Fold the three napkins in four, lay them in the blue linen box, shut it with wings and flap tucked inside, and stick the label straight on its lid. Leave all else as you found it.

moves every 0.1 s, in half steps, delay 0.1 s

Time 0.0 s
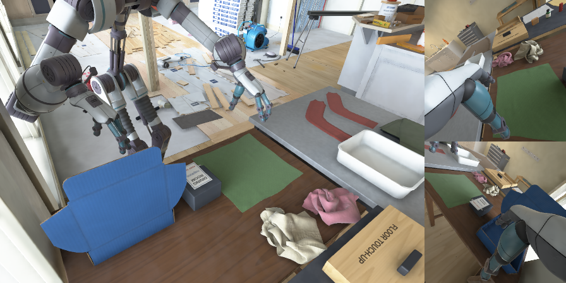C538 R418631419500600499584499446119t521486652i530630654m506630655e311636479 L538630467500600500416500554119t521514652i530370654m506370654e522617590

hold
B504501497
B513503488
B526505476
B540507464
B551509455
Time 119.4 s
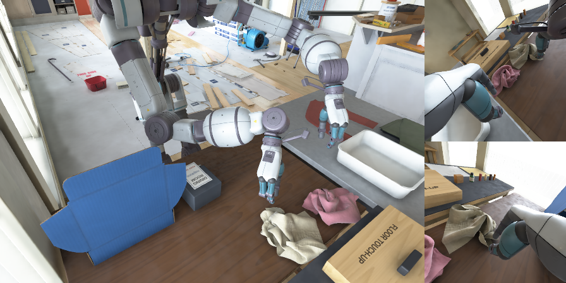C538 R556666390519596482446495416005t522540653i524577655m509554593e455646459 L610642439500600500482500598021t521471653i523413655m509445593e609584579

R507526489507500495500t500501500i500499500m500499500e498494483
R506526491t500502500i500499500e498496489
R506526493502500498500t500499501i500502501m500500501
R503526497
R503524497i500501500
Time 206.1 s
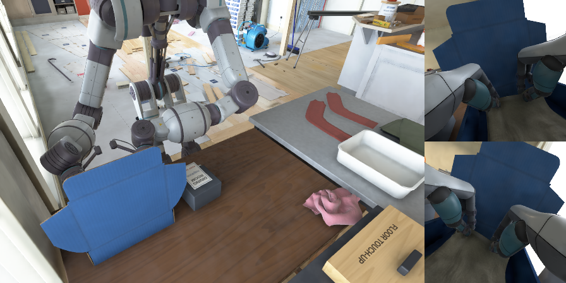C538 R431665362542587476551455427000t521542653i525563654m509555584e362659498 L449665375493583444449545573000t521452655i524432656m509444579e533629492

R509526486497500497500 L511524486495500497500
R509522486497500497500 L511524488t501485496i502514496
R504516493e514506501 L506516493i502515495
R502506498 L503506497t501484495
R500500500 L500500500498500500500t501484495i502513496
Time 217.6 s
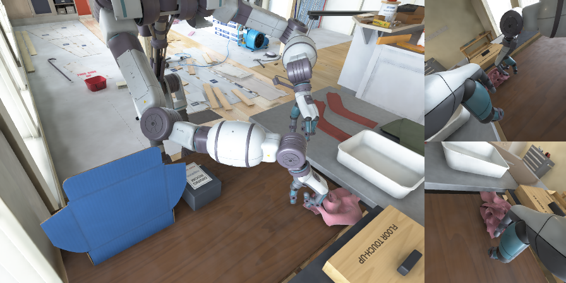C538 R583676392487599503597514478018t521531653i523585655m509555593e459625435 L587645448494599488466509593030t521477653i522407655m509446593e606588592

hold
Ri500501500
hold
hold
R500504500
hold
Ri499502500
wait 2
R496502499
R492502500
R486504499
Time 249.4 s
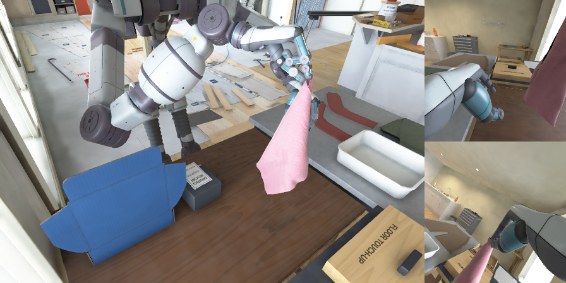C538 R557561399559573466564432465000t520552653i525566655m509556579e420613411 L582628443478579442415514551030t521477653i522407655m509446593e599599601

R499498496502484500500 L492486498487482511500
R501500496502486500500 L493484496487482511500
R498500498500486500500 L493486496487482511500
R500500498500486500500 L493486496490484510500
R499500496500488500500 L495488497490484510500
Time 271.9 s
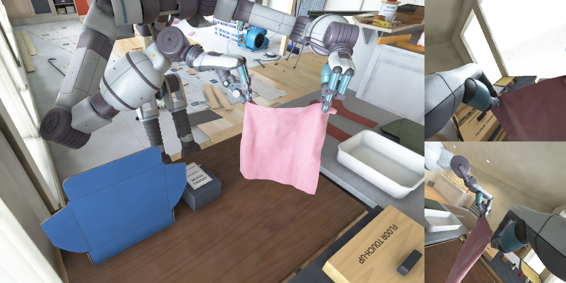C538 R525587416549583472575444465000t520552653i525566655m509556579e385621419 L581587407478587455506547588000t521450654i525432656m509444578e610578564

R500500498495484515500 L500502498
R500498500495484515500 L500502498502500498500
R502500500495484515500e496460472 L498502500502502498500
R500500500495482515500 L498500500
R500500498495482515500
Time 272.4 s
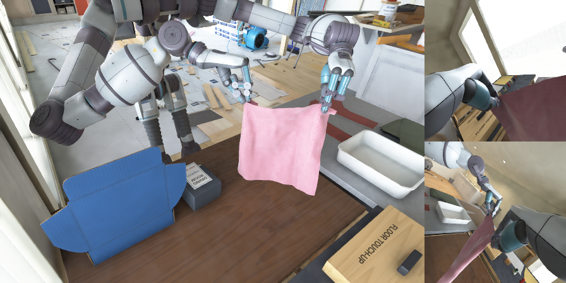C538 R525587416541587474586453478000t520552653i525566655m509556579e384612412 L581588406478588457507545589000t521450654i525432656m509444578e610578563

R500500500495482515500 L498500498502500498500
R502500500494482517500
R502500500494480517500 L498500498502502498500
R502502500494480517500
R500502500492480517500 L498502498502502500500
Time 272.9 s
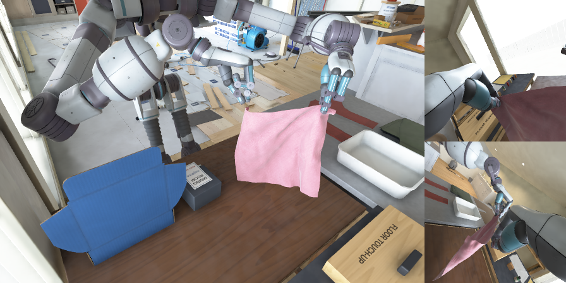C538 R525588416533591475594465495000t520552653i525566655m509556579e385603407 L581588406478588459508544590000t521450654i525432656m509444578e610578562

R500500500492480519500 L498502500502502498500
R502500500494480519500t502507498i501492498 L498502500502502498500
R502500502494480519500m500500501 L498502498502502498500
R502504502493478521500t502506498m500499502
R502502500491478521500t502503499i501495499m500499504 L498502498502500498500
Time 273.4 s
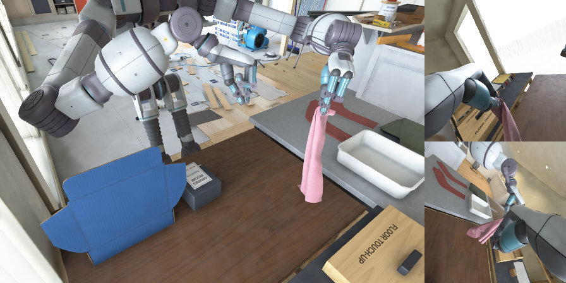C538 R525588416522594473597481514000t520551653i525566656m509556579e390595402 L581589406478589461509542590000t521450654i525432656m509444578e610577561

R504502501492478519500t502501499i501498499m500499506 L498500500502500498500
R502502502493476515500t501500500i500499500m500499508 L498502500502502498500
R500500502493474511500i500501500m500500507 L498502498502502498500
R500502502494474509500t501502499m500500506
R500502502492474508500 L498500498502502498500
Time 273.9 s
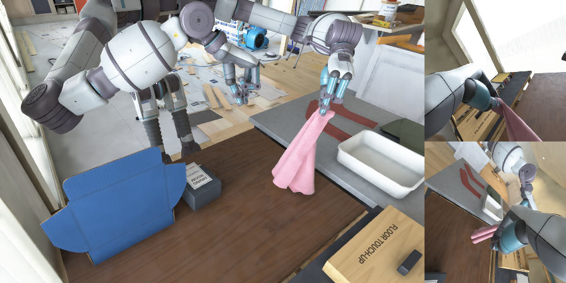C538 R525589417515594470594496535000t520548654i525564655m509554589e395590399 L580589405479590463511540591000t521450654i525432656m509444578e610577559

R500504502492472508500m500500503 L500502498
R500502502492472506500t501503499 L498502498502502498500
R500502502494474507500t501504499
R500502502494474507500 L498500498502500498500
R500504502492474508500 L500500498502500498500
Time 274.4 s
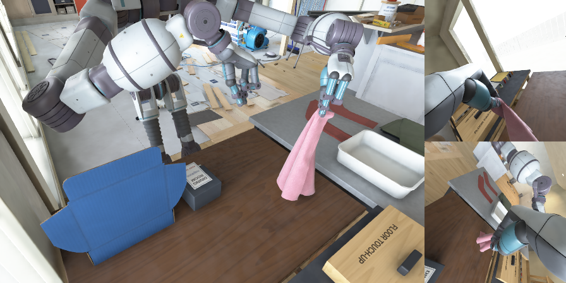C538 R525589417516593468583505555000t520547653i526563655m509554593e398587398 L580590405480591464512539591000t521450654i525432656m509444578e610577558

R498504502492476506500 L498502498502502498500
R498502502494476507500t501503499
R500502500494476507500 L498502500502502500500
R500502502494478507500m500500499 L498500498
R500504502494478507500 L498502498502500498500
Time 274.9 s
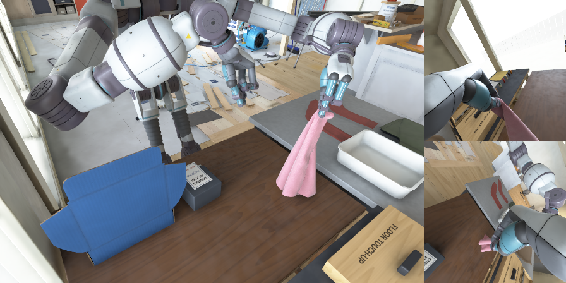C538 R524590417518592466569513571000t520547653i526563655m509554593e401585397 L580590405480592466513537592000t521450654i525432656m509444578e610576557

R500502502494478507500 L498502498502500498500
R500502502492480506500 L498502500502502498500
R500502502493480505500 L500502498
R500502502495480505500 L500502498
R500502502495480505500 L500500498502500498500
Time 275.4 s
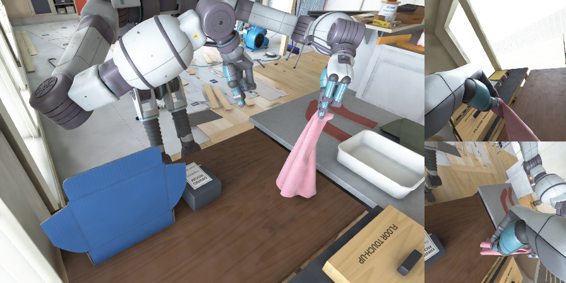C538 R524591418520591464554521582000t520547653i526563655m509554592e405584397 L580591404480593468515535592000t521450654i525432656m509444578e610576555

R500502502495482505500
R500502500497488505500
R500500500 L500502500
R500500500
hold
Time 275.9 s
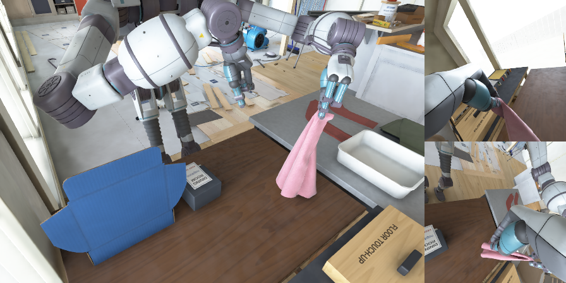C538 R524591418520591464544524586000t520547653i526563655m509554592e408582396 L580591404481593469515534593000t521450654i525432656m509444578e610576555

Rt501503499
hold
hold
Ri501503501m500500499
hold
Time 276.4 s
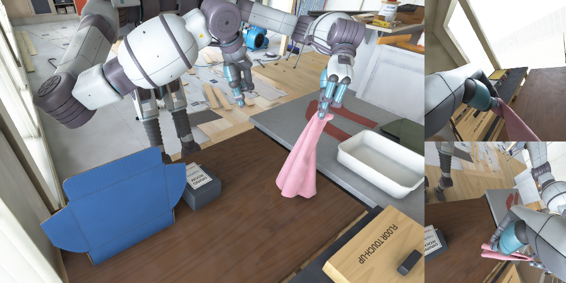C538 R524591418520591464544524586000t520547653i526563655m509554592e408582396 L580591404481593469515534593000t521450654i525432656m509444578e610576554

hold
Rt501504498i500500499m500500499
Rm500500497
Rm500500496
hold
Rm500500498
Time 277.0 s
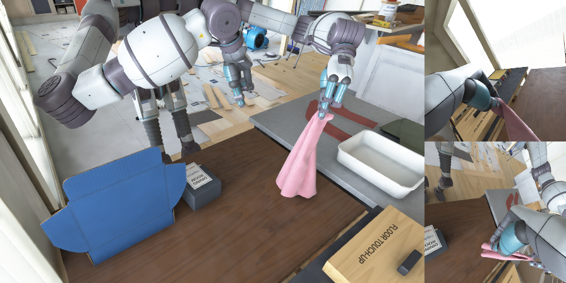C538 R524591418520591464544524586000t520547652i527563655m509554588e408582396 L580591404481593469515534593000t521450654i525432656m509444578e610576555

hold
Rm500500499
hold
Ri500502500
R502502500502508498500t500499500i500507502 L500498500
R504506499506518499500t500486501i498522504m500500504 L498494500498500500500
R506510499510524500500t500474500i497530502m500500506 L498492500
R509512498510524500500t500475500i496524500m500500506 L498492500498500502500
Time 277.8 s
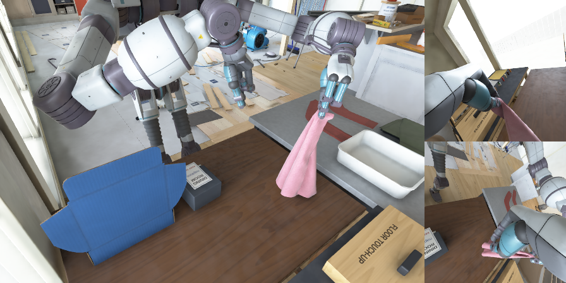C538 R525592418517592465551522583003t520541653i526573657m509554588e407583396 L579590404481593468515535593000t521450654i525432656m509444578e610576555

R507512497510526500500i496520498 L500492500498500502500
R507512497510526502500t501495500i498508498 L500492500496500501500
R506510499512526501500i499503498 L500490500
R506510499510526500500t501501500i500498498 L498490500
R505510497510528500500i500499499e490504500 L498490500498502500500
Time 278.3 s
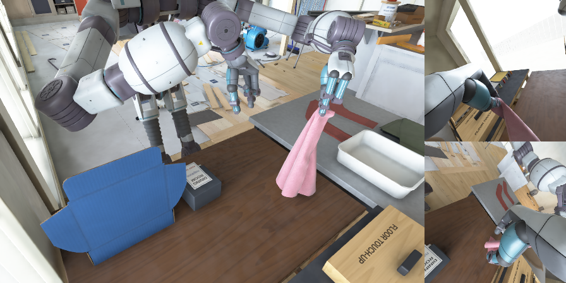C538 R526595418510595471568515572033t521521653i522595655m509554592e407586397 L579588404480592466514537592000t521450654i525432656m509444578e610576555

R505512497510528500500t500501500i500499500 L496490499496502499500
R505512495512528501500 L498490500496500501500
R505512497512528501500 L498490500
R505512497512528501500t500501501i499499500 L498490500498500502500
R505514497512530501500 L497490497e502492502
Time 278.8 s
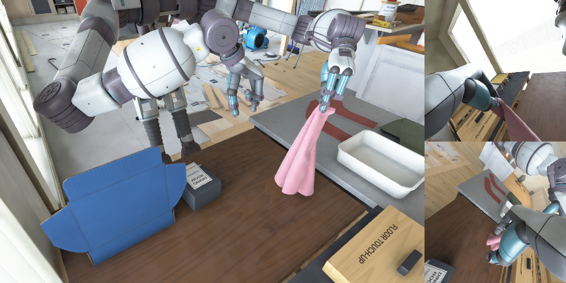C538 R527598417503598479584509554032t521522653i522594655m509554592e405587398 L579585404480591464515539591000t521450654i525432656m509444578e610576555

R505512497512530501500i500499500 L497490497496500499500
R503512495510530500500 L498488498496500499500
R503514497512530501500 L498490500496500501500
R503512497512532501500 L498486500
R503512497512532501500 L496488499496500501500
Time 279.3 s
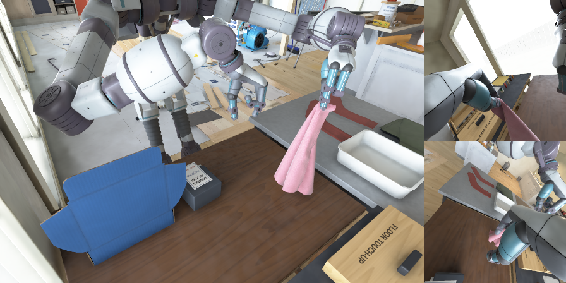C538 R528601416498599490595505531031t521523654i522593655m509554592e403590399 L578583403480590461515542589000t521450654i525432656m509444578e610575556

R503514495512532501500 L497488497
R503514495512534501500 L497488497496500501500
R501514494512534501500 L497486497
R501514494512534501500 L496488499496500501500
R501514496514534501500 L496486499
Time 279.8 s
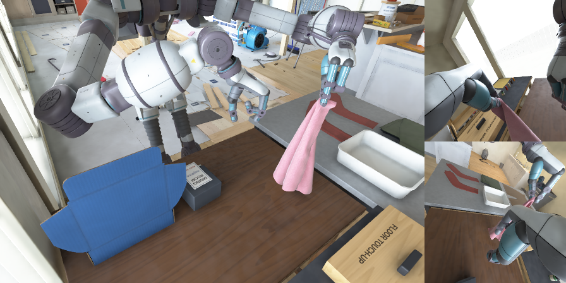C538 R528604416496600502600504503030t521523654i522593655m509554592e402594400 L577580402479589459514545588000t521450654i525432656m509444578e610575556

R501516496515534499500 L496486499496500501500
R499514496513532497500 L497486497
R497516495512532492500 L497488497496500501500
R497514495513532489500 L495486497496500501500
R495514497513530487500 L494486499496500501500
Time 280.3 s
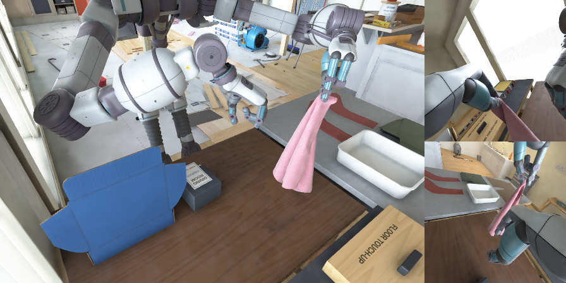C538 R529608415502599515597502474030t521523654i522593655m509554592e398598402 L576576402478587455514548587000t521450654i525432656m509444578e610575556

R495514497511530486500 L494486499496500499500
R495516497511530486500 L494486499496500499500
R495516495511532486500 L495486497496500501500
R493516494511530486500e463524518 L495486497494500501500
R493514494511530486500 L495486497
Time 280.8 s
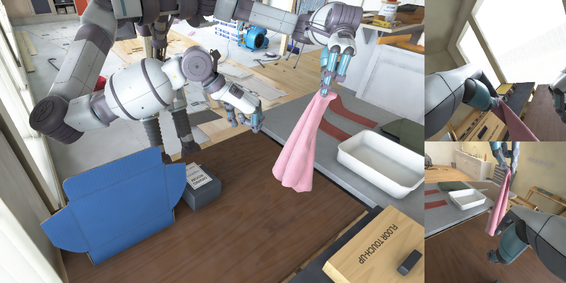C538 R528611414519596522586495449030t521523654i522593655m509554592e390606407 L575572401478585452514551585000t521450654i525432656m509444578e610575556

R493514496511530486500 L494486499496500501500
R493514496511530486500 L495484497496500501500
R491516496511528486500 L495488497496500501500
R491514494511528488500 L493486496496500501500
R493514496511528488500 L493486496496500501500
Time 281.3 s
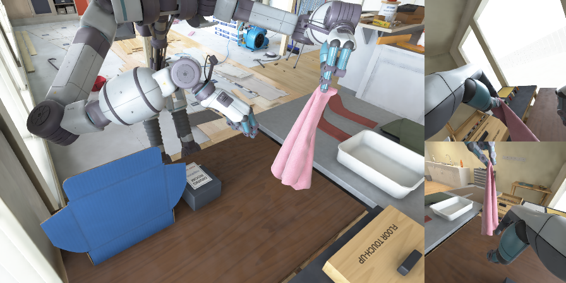C538 R527615413536590525570492429030t521523654i522593655m509554592e382612413 L573569400478583449513554583000t521450654i525432656m509444578e610575555

R493514496511528488500 L492488498496500501500
R493516496511526488500 L492488498496500501500e502492500
R491514496509526488500 L492488498e502492500
R491512496508526490500 L495486497496500499500
R491514496510526490500 L493488496496500499500
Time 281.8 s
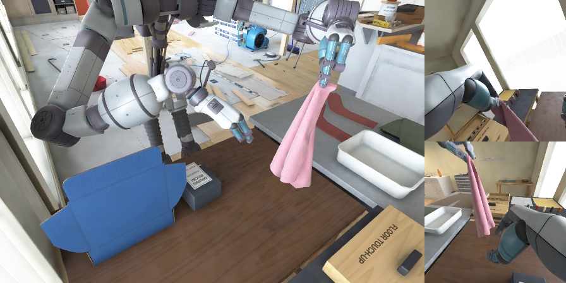C538 R525618412551583523551492414030t521523654i522593655m509554592e377621420 L571565400477581446513557581000t521450654i525432656m509444578e610574555

R493512496510524490500 L493488496496500501500
R492514498508524490500 L495486497496500501500
R491512496508524490500 L495488497
R490514498509524488500 L492488498496500501500
R490514498508524490500e496530534 L492488498
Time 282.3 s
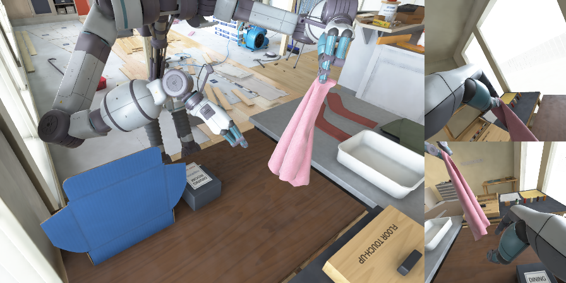C538 R524620411563576518531496405030t521523654i522593655m509554592e375629428 L570562399477579444513560579000t521450654i525432656m509444578e610574554

R492514498508524490500e499530533 L494488499496500501500
R497508497508518494500 L497488497
R498506500
hold
hold
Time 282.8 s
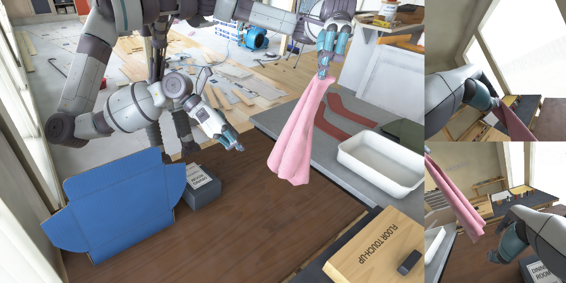C538 R523622410570570512517500401030t521523654i522593655m509554592e375635435 L569560398476578442512562578000t521450654i525432656m509444578e610574554

hold
hold
hold
hold
hold
hold
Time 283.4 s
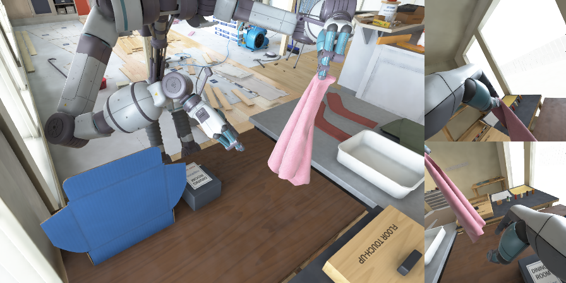C538 R522622410570571512517500401030t521523654i522593655m509554592e375635435 L569560398476578442512562578000t521450654i525432656m509444578e610574554

hold
R502502500497498503500 L498500500500494500500
R502504500496494509500 L498500500500488500500
R504504501495492513500 L498500498500484500500
R504504501497492514500 L498500498500484500500
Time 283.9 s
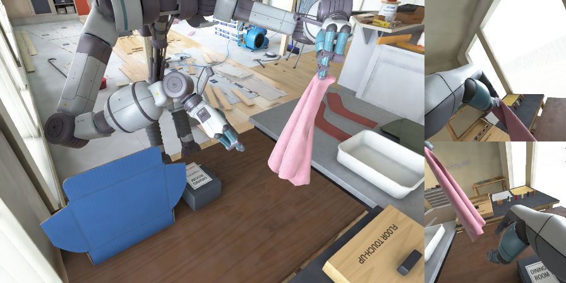C538 R523623410567574513520499402030t521523654i522593655m509554592e376634433 L569560398479578441508562578000t521450654i525432656m509444578e610574554

R506504501497492514500 L497500497500484500500e498502498
R504506501497492514500 L498500498500482500500
R504504501495490515500 L498500498500480500500
R504506501495490515500 L497502497500480502500
R508504502494490517500 L497498495500478502500
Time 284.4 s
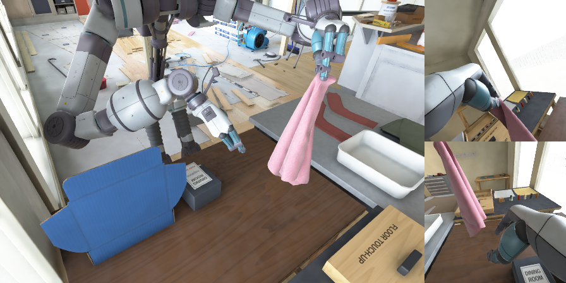C538 R523625411556582514527499404030t521523654i522593655m509554592e379630428 L569560397488578439496561579000t521450654i525432656m509444578e609576553

R508506502494490517500 L497498495500478500500
R508504502494490517500 L499500496500478500500
R505506503496490520500 L497500495500476500500
R507506504494488519500 L497500495500474500500e492514472
R509504504494488519500 L497500495500474500500
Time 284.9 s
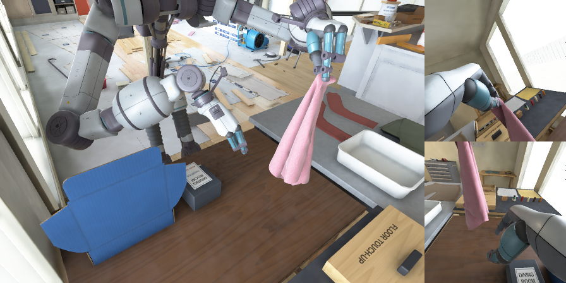C538 R524626411541590514535499406030t521523654i522593655m509554592e386626423 L568560396499578437480561576000t521450654i525432656m509444578e607581548

R509506504492488519500 L497500495500474500500
R509504504492488519500e528478477 L495498493500474500500
R507504504490488516500 L495498495498474500500
R507504504490488516500 L495500495498476500500
R509506504490488516500 L495502495500476500500
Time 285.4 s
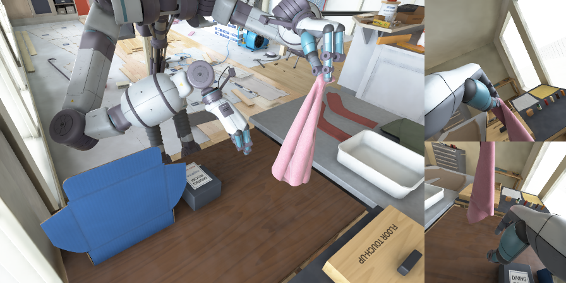C538 R526628412526596511545498411030t521523654i522593655m509554592e393622417 L568560395513577438463562569000t521450654i525432656m509444578e604584540

R509504504491490514500 L497500493500476500500
R509504504491490514500 L495500493500476500500
R509504504493490515500 L497502493500476500500
R510504502493490515500 L495500493500478500500e484496460
R510504502493490513500 L497500493500480500500
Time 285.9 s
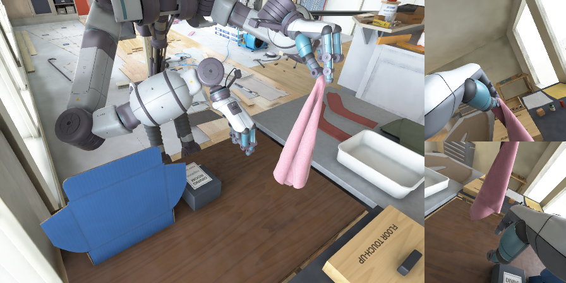C538 R527629413512599505553498415030t521523654i522593655m509554592e400619414 L568560394524577441449562560000t521450654i525432656m509444578e600587530

R509502504492490510500 L497498493500480500500
R509504506493490511500 L497502495500480500500
R507502504493492511500 L497500495500482500500
R508504502493492511500 L497500493500484500500
R508502502493492511500 L497500493500484500500
